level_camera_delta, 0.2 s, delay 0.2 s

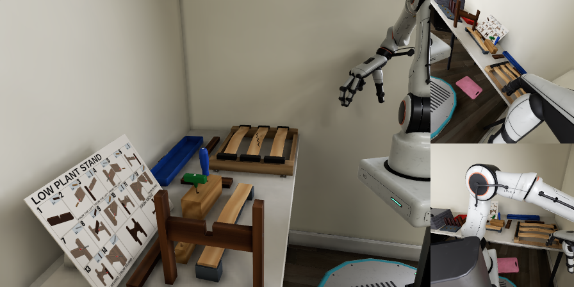R 620 373 1378, 0 100 0, -99 0 -12, 136, tips 21 -16 175, 33 148 177, 9 149 178, -15 57 101, -31 55 91. Camera 614, -2 36 93, 100 5 0

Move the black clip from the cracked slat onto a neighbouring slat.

R481501494497498498487t500511501i500488501m500488500r501500493l501500494
